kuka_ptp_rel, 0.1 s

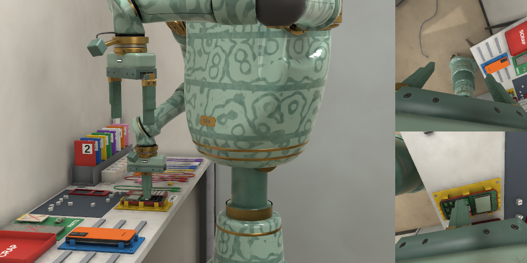R joints -44 31 -2 120 45 -85 0, 114 -328 43, 0 0 -100, 67 -74 0, 0. L joints 90 34 -89 102 124 -109 103, 440 136 360, 0 0 -100, 0 -100 0, 110. Torso joints 499. Base. Camera 1001 1070 503, -60 -78 -16, -79 61 0

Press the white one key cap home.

R: PTP_REL {A1 -0.47, A2 0.25, A3 0.39, A4 1.16, A5 0.34, A6 -0.94, A7 0.62}
R: GRIP(0.4)
